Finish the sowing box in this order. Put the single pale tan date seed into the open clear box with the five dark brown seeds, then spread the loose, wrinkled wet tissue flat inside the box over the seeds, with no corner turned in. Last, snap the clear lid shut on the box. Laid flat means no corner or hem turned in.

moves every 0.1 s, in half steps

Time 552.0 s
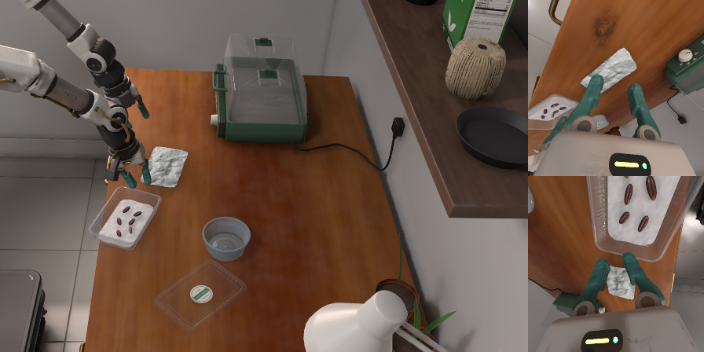C540 R456768548533594502406533496019e385671514 L448759595541591503580462547035e366660595

R509498580506518467500 L525514514509534487496
R509498580506518467500 L525514514509534487500
R509502578506518469500 L525512514507536488496
R506512562503514474500 L525514514507536488500
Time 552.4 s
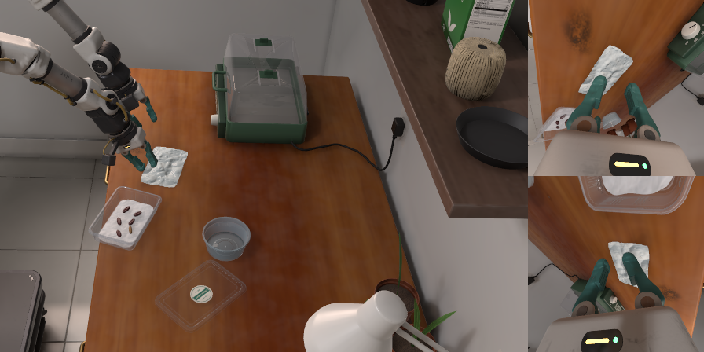C540 R458769565552585500415552509019e380674531 L453763598549587497585453523027e370664602

R503524543502510483500 L524516512509536487496
R501532520501506489500 L525518510509536487500
R499534504 L525522508507534488497
R498522499 L525528508507532488500
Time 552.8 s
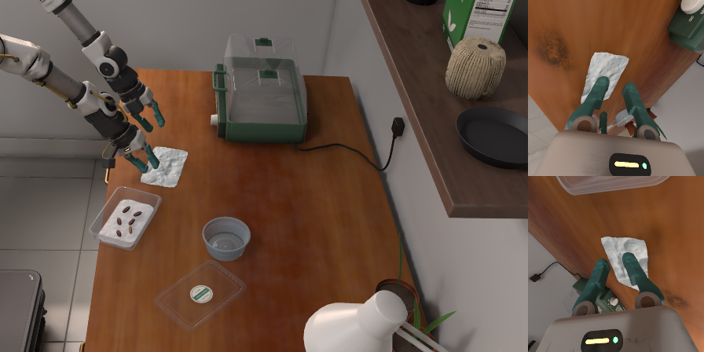C540 R459776569558582498419557512019e377680541 L459768601554583488584445498020e373670613

L526534503508528490500
L520538497505516495500
L512538491
L506522490
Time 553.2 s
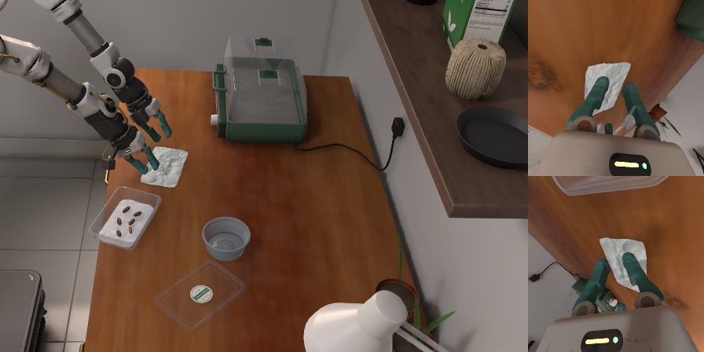C540 R459776569558582498419558512019e377681542 L463776600555582485581443488020e378678617

hold
L498498501
hold
hold
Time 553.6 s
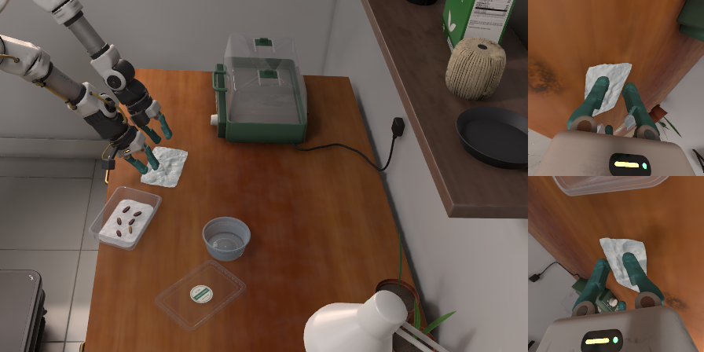C540 R459776569558582498419558512019e377681542 L463776600556582485581443489020e379678617

hold
hold
R499498496 L497496497
hold
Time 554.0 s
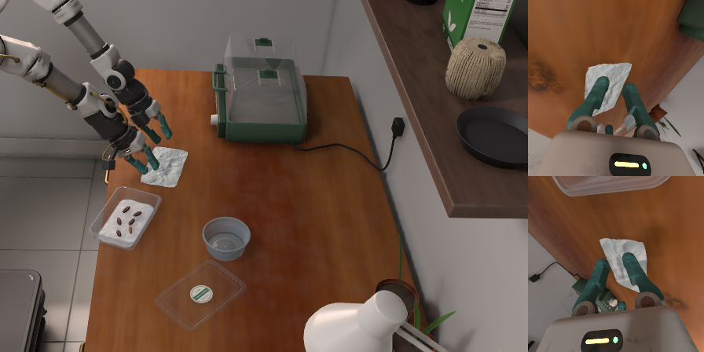C540 R459776569558582498419558512019e377681542 L463776600556582485581443489020e379678617

hold
R497498497
hold
hold
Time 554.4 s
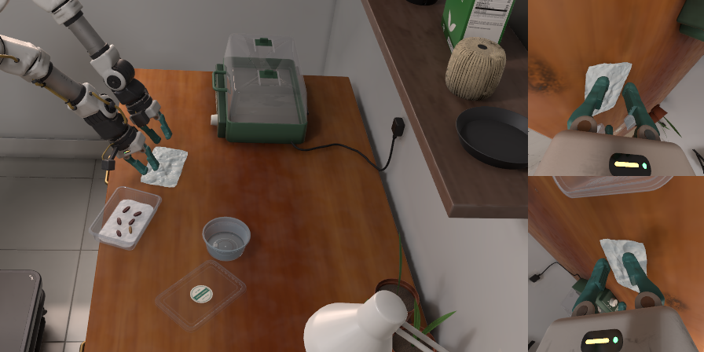C540 R459776569558582498419558512019e377681542 L463776600556582485581443489020e379678617

hold
Re494504510
Re488508518
Re485510521
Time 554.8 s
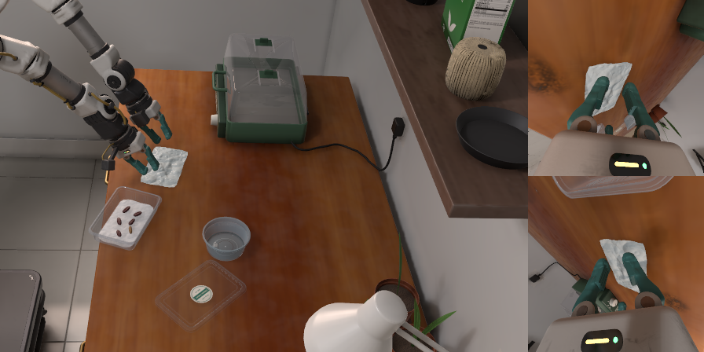C540 R459776569558582498419557512019e376681544 L463776600556582485581443489020e379678617

R498500499e487510520
R498510499502498499500e494512516 L499508496
R499520498 L499520496
R499522498502498499500 L499524498
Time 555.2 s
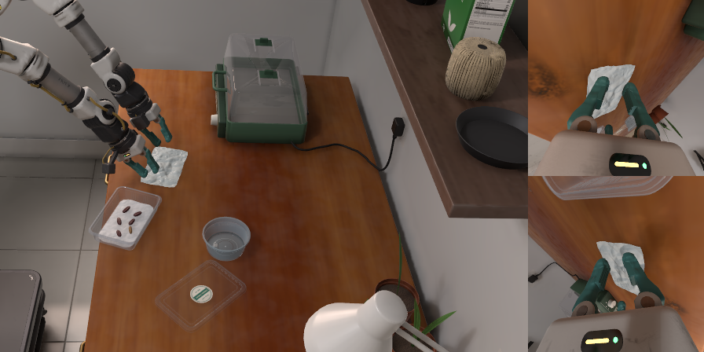C540 R459779569558582499419557512019e374683547 L463779600556582485581443489020e380679616

R499520498504498499500 L498520499
R498514499 L498514499
R497510497502498499500 L498510499
R489504497502496499500 L487504497500498500500
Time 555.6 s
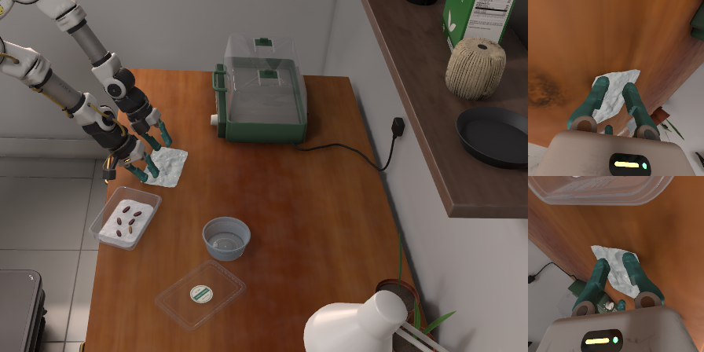C540 R459782569558581502419558511018e375685548 L463782600556582485581443489020e382681616

R481500497502494499500 L474500497500496500500
R468500496500490500500 L457500495500490500500
R457500495500486500500 L445500494500486500500
R450500493500486500500 L434500495500486500500
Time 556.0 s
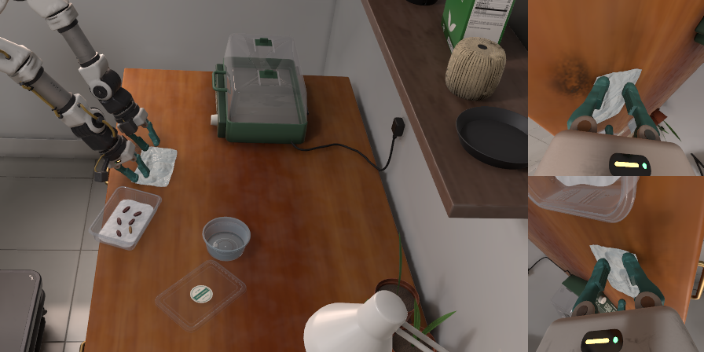C540 R452782568558581507419558505018e371683549 L454782599557581489582442495020e380676610

R448500493500484500500 L430500494500484500500
R449500495501484502500 L432500495500484500500
R451500495501486502500 L436500494501484502500
R460500496500488500500 L449500495502488501500
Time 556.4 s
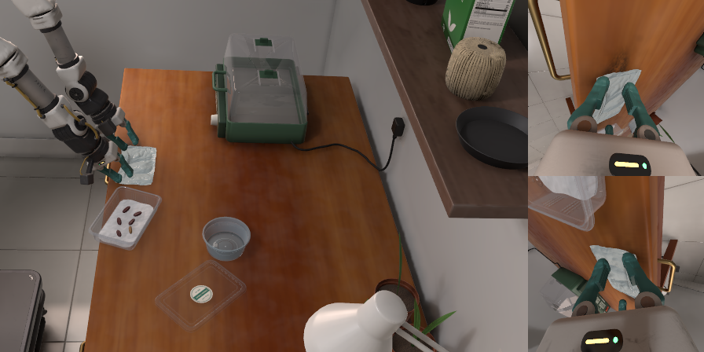C540 R442782567557581513418557497018e365679550 L440782599558581495582442504020e377669601

R470500498498490501500 L462500496502490501500
R483498498 L479498497
R494496500500498500500 L491494498500498500500
R494492500501500498500 L493490498499500496500
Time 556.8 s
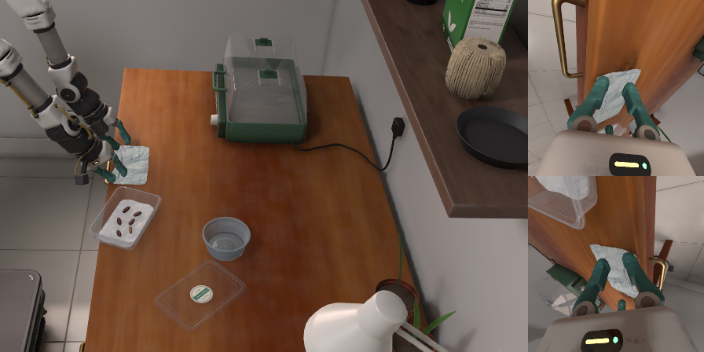C540 R439782567556581515418558494019e363678550 L437781599558581498581442506020e375667598

R489488499502500493500 L489484497500500494500
R476490496503498487500 L478488496503500487500
R465498495503498481500 L468496496503500481500e500500500
R468508498504498478500 L470508496503500479500
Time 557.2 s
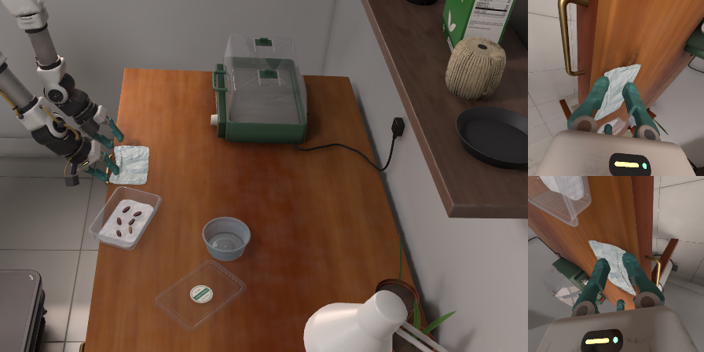C540 R434781567564575517425566494019e353680556 L432780598566575498575434506020e374666597

R479516499504498478500 L477518498501500479500
R491522498503498481500 L489524499502500483500
R497524497502498485500 L496526499501500487500
R499516498 L499516498
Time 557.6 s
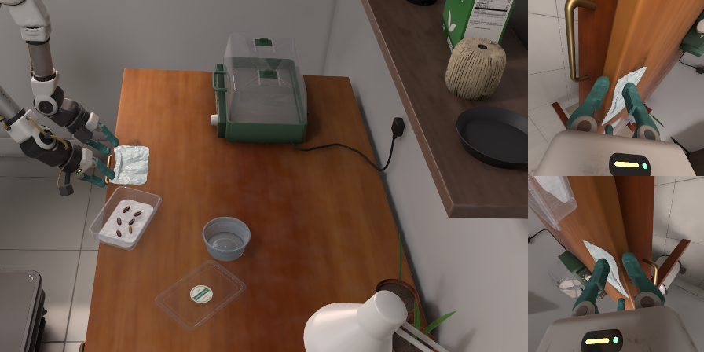C540 R432785567572567519433574494019e342693565 L430785598574567498567426506020e380672598

R498506499501500498500 L498506499501500496500
hold
hold
L499498498
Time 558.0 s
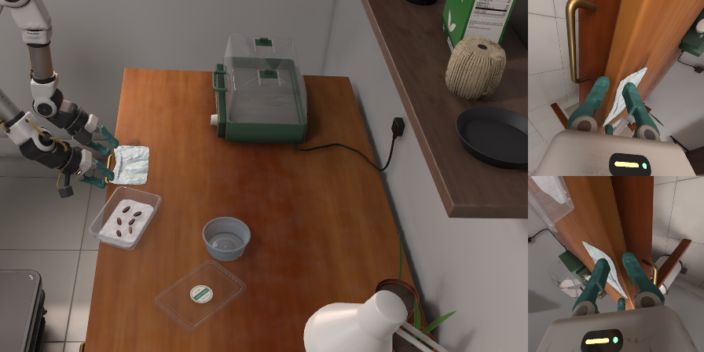C540 R432786567572566519433574495019e341695565 L430786598575566499566425505020e381673599

R499500498499500504500 L501500498499500504500
R503504497499500511500 L504502499499500511500
R506504498499500513497 L506504498499500513497
R504504499 L503506497500500508500
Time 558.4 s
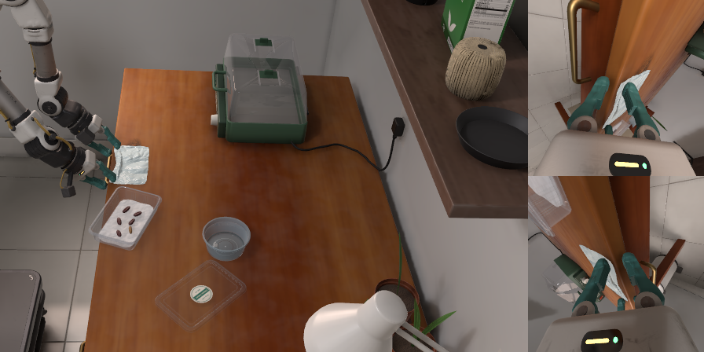C540 R433787567568571519429570494019e346692564 L431787598570571498571430506020e380673598

R500504500501500502495 L499506498501500502494
R495502497499500498500 L496500499
R493502498501500496495 L494500500501500498495
R493502498501500496500 L494500500500500494500
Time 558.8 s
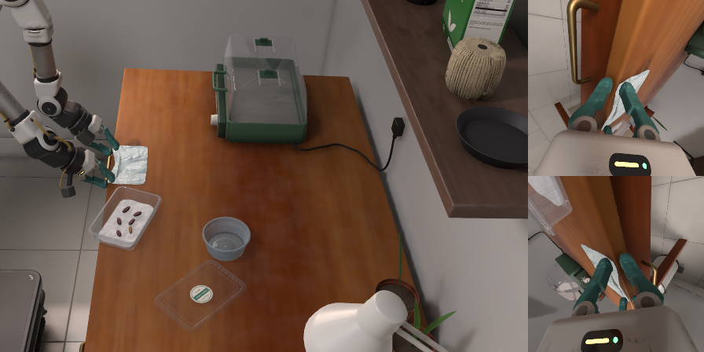C540 R433787567570569519430572495011e345692564 L431787598572570499570428505011e381673598

R496504499501500496500
Re502500499 L495502497499500498500
R496504499500500500497e515488494
R496502499500500500500e511490495 L496502499500500500500
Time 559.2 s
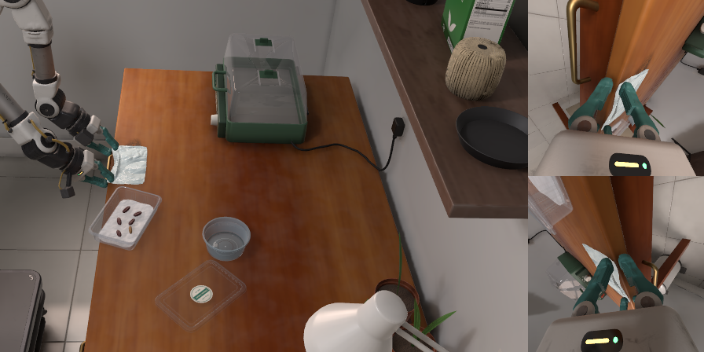C540 R433786567571567519432573495009e345693564 L430787598573568498568427505011e381674598

R493502498499500498500e498502501 L496500499501500498503
R493502498499500496500e489510505 L493500498501500496500
R495502497501500496500 L495498497501500496500
R496502499
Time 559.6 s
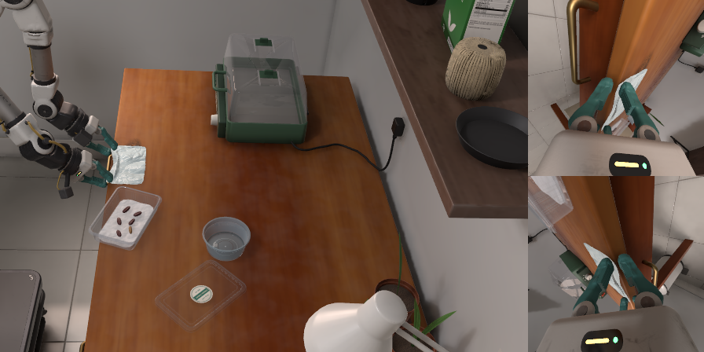C540 R432786567573565520434575495008e343694565 L430787598575566499566425505013e382674598

R496502499499500498500 L498498499499500498503
L498498499499500498495
hold
hold
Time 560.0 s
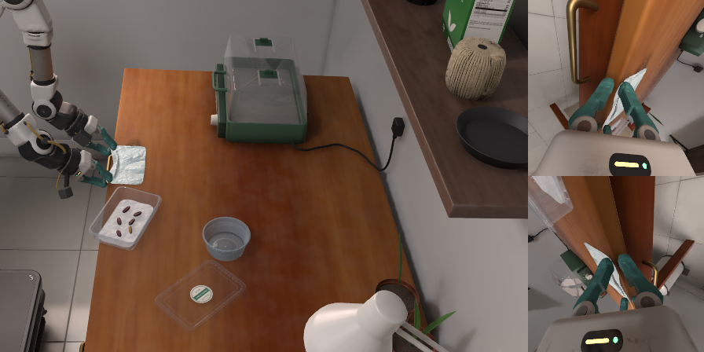C540 R432786567574564519435576495008e342695565 L430786598576565499565424505008e382674598

hold
hold
R497498497500500506500 L499494498500500506500
R499494498499500513500 L499490498499500511500
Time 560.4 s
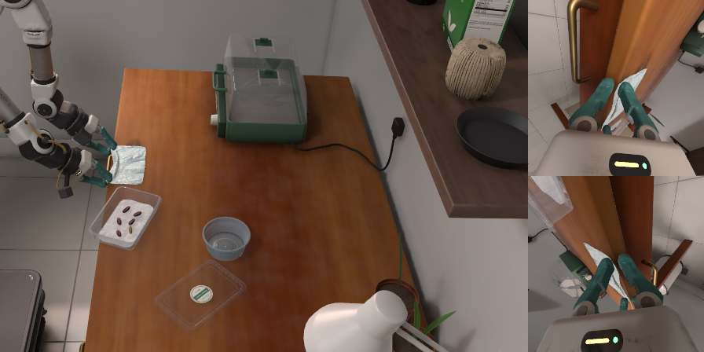C540 R432786567572566519433574495007e343693565 L430786598574567499567426506007e381674598

R501496498500500515500 L502492499499500513500
R504498499500500515500 L504498499500500515500
R502500499499500511500 L502504499
R499502498499500502497 L499504498499500502503
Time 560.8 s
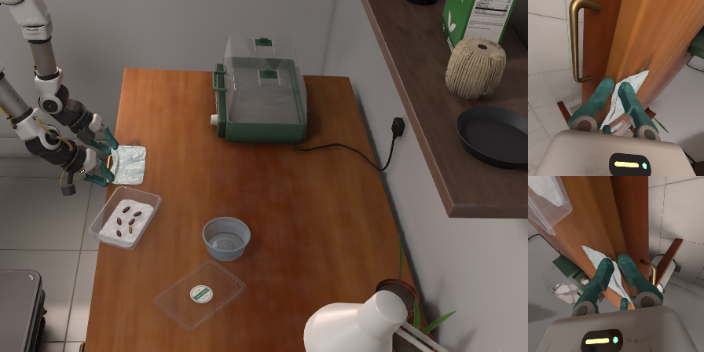C540 R433786567566572519427568495007e350687561 L430786598569573498573432506007e379671598

R494504500500500494500 L496504499500500494503
R493504498503500487500 L493500498503500487495
R493502498501500487493 L493500498503500487500
R495502497500500492500 L496498499500500492492
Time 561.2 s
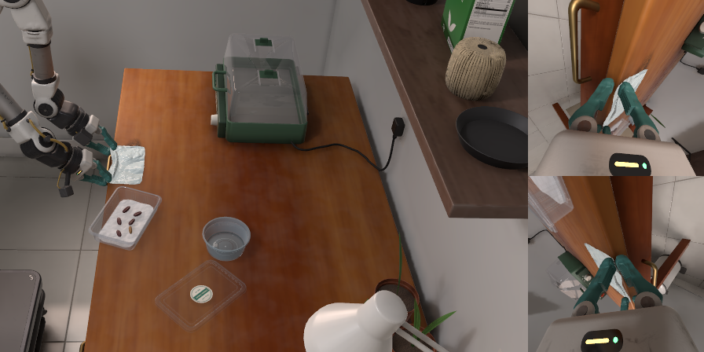C540 R432786567572567519433574495001e345692564 L430786598574567499567426505008e381673598

R495500497501500496500 L498496499501500496500
R495498497501500496500 L498494499501500496500
R495498497 L497492497
R496498499 L495494497
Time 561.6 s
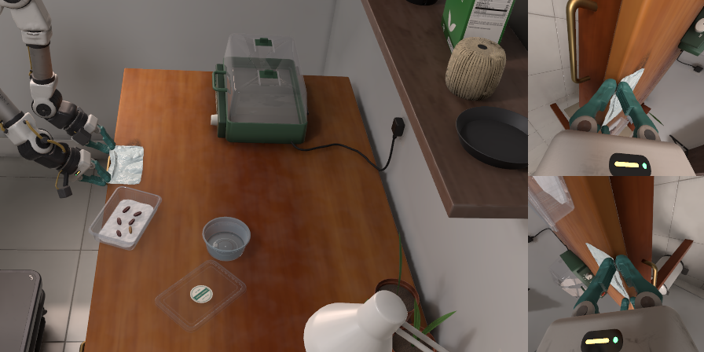C540 R432786567573565519435575495001e342693565 L429785598575566499566425505001e381673598

hold
R498496499
R499490498 L499492498
R499484498 L499484498
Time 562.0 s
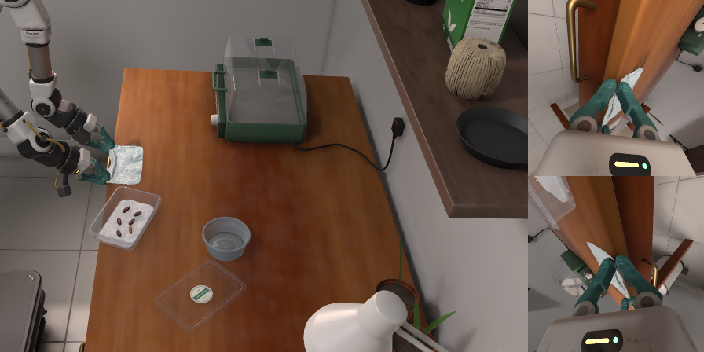C540 R432785567573565519434575495001e342693565 L429785598575566499566425505001e381673598

R501478498501500502500 L502476499501500502500
R504476499 L504474499
R504484499499500502500 L504482499501500502500
hold
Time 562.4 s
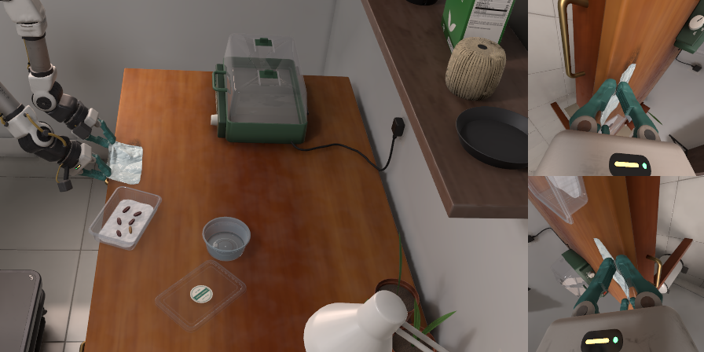C540 R432781567572566519433574495001e343688563 L430781598574567499567426505001e377669597

hold
R499498498
hold
hold
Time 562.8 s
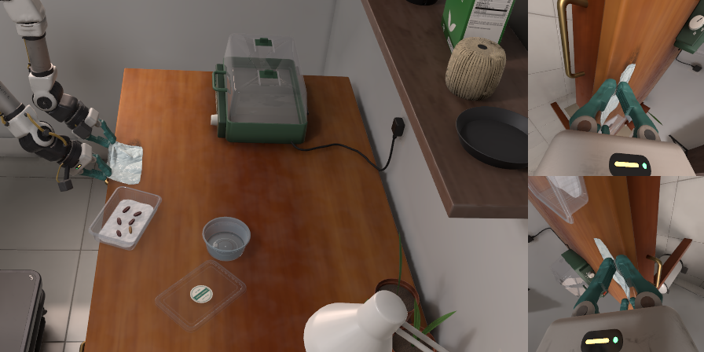C540 R432781567572566519433574495001e343688562 L430781598574567499567426505001e377669597

hold
hold
hold
hold
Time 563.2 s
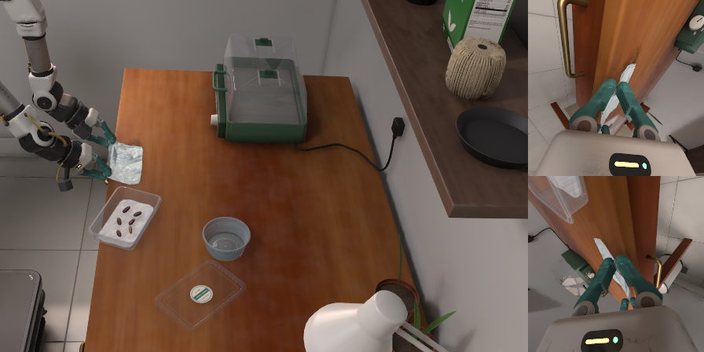C540 R432781567572566519433574495001e343688562 L430781598574567499567426505001e377669597

hold
hold
hold
hold
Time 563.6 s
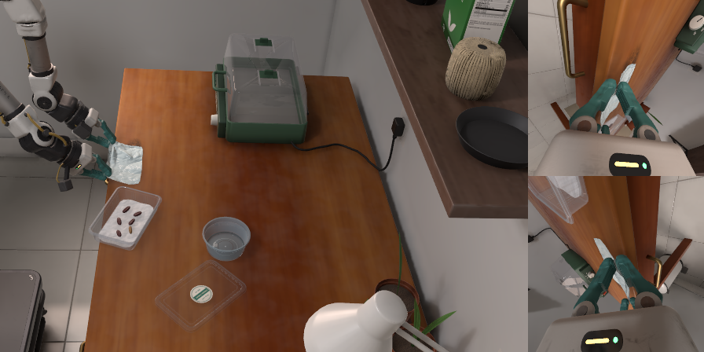C540 R432781567572566519433574495001e343688562 L430781598574567499567426505001e377669597

R501488498 L502488499
R508474498501500502500 L508476498499500502500
R512460499501500504500 L514462498499500504500
R518448499502502506500 L519448501499502504500
